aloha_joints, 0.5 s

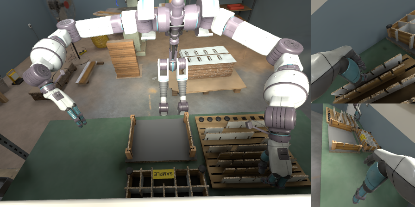R joints 98 86 -82 92 117 -60 -51, 624 -576 187, 0 0 -100, 66 75 0, 119, tips 21 -14 152, 30 130 154, 6 130 155. L joints 95 45 -81 80 54 -53 43, 914 285 101, 5 -1 -100, -100 1 -5, 13, tips 21 -41 153, 29 -75 155, 6 -75 155. Torso joints 497. Base. Camera 1139 -123 772, -70 -4 -71, 1 100 -6
[1.652, 0.787, -1.415, 1.388, 0.935, -0.933, 0.753, 0.11, 0.021, -0.041, 0.153, 0.029, -0.075, 0.155, 0.006, -0.075, 0.155, 1.713, 1.501, -1.429, 1.608, 2.038, -1.042, -0.895, 1.00, 0.021, -0.014, 0.152, 0.030, 0.130, 0.154, 0.006, 0.130, 0.155, 0.497, 0.000, 0.000, 0.000]

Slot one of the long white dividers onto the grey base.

[1.614, 0.777, -1.416, 1.373, 0.894, -0.901, 0.768, 0.03, 0.021, -0.046, 0.153, 0.029, -0.068, 0.155, 0.006, -0.070, 0.155, 1.713, 1.502, -1.429, 1.609, 2.039, -1.042, -0.895, 1.00, 0.021, -0.014, 0.152, 0.030, 0.130, 0.154, 0.006, 0.130, 0.155, 0.496, 0.000, 0.000, 0.000]
